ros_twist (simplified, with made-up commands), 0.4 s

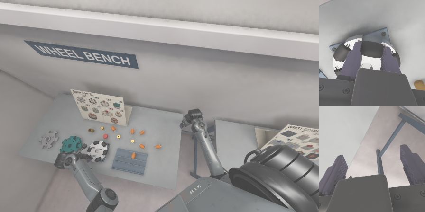R 300 -330 982, 0 0 -100, -3 -100 0, 94. L 460 447 930, 0 0 -100, 94 35 0, 37. Base. Camera 212 -30 1809, 36 -21 -91, -50 -87 0

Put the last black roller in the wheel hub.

right_twist: {linear: {x: 0.000, y: 0.000, z: 0.000}, angular: {x: 0.00, y: 0.00, z: 0.00}}
right_gripper: {position: 0.094}
left_twist: {linear: {x: 0.001, y: -0.003, z: -0.038}, angular: {x: 0.00, y: 0.00, z: 0.00}}
left_gripper: {position: 0.024}
cmd_vel: {linear: {x: 0.000, y: 0.000}, angular: {z: 0.000}}
